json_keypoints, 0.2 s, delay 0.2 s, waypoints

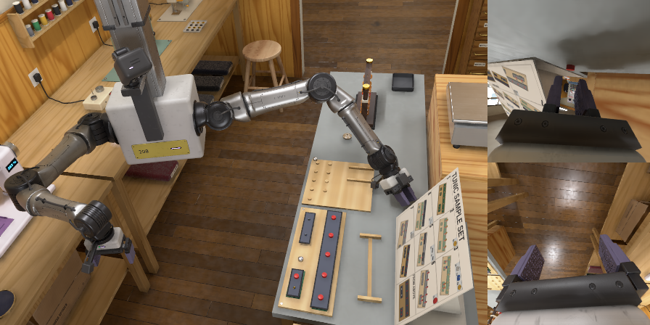R 576 -71 237, 0 0 -100, 0 -100 0, 94. L 289 867 46, 63 43 -64, -56 83 0, 24. Base. Camera 1348 426 1243, -74 -8 -66, 1 99 -12
{"right": {"points": [576.0, -71.2, 356.8, 576.1, -14.3, 236.8, 576.1, -128.3, 236.8]}, "left": {"points": [212.5, 816.0, 123.6, 276.3, 885.5, 46.4, 300.9, 849.0, 46.3]}, "base": [0.0, 0.0, 0.000]}

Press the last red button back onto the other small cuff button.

{"right": {"points": [575.7, -71.3, 356.7, 575.7, -14.3, 236.7, 575.7, -128.3, 236.7]}, "left": {"points": [220.4, 821.7, 115.8, 283.9, 891.5, 38.5, 308.6, 855.2, 38.5]}, "base": [-0.5, 0.2, 0.000]}
